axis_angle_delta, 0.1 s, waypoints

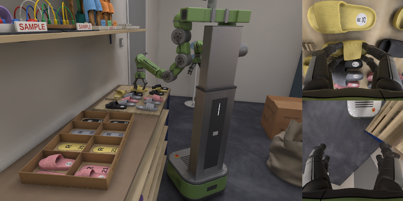R 356 -155 163, 0 0 -100, 0 100 0, 126, tips 18 -74 147, 18 74 147, -18 74 147, -18 -74 147. L 391 402 57, 0 0 -100, -56 -83 0, 44, tips 18 30 147, 18 -31 147, -18 -28 146, -18 30 146. Base. Camera -1185 961 575, 86 -36 -36, -38 -92 1

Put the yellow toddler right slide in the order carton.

right position: 0.0 0.0 0.0; rotation: 0.53 -0.85 0.01 0.1
left position: -0.4 0.3 4.0; rotation: -0.82 0.49 -0.28 0.4; gripper: 3.0; thumb: 0.0 -0.3 0.0; index: 0.0 0.6 -0.1; middle: 0.0 0.2 0.0; ring: 0.0 -0.4 -0.1
base: 0.0 0.0 0.0
